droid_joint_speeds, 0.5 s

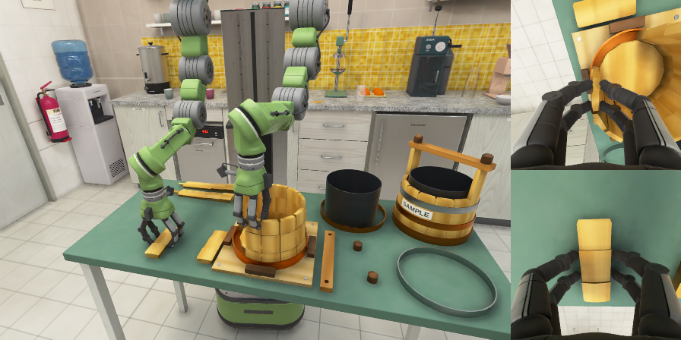R joints 7 2 24 61 33 -105 -56, 491 -252 816, -1 0 -100, 15 99 0, 49, tips 18 -32 146, 18 32 146, -18 33 146, -18 -33 146. L joints -18 26 16 60 135 126 131, 579 34 950, 2 0 -100, -92 39 -2, 7, tips 19 12 146, 18 -11 147, -18 -11 146, -18 12 147. Torso joints 841. Base. Camera 1169 96 1370, -90 -8 -43, -7 100 -4

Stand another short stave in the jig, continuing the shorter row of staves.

[0.00, 0.01, -0.01, -0.01, 0.00, 0.01, -0.01, 0.61, 0.000, 0.000, 0.000, 0.000, 0.000, 0.000, 0.000, 0.000, 0.000, 0.000, 0.000, 0.000, 0.00, 0.01, 0.00, -0.01, 0.00, 0.00, 0.00, 1.00, 0.000, 0.000, 0.000, 0.000, 0.000, 0.000, 0.000, 0.000, 0.000, 0.000, 0.000, 0.000, 0.000, 0.000, 0.000, 0.000]
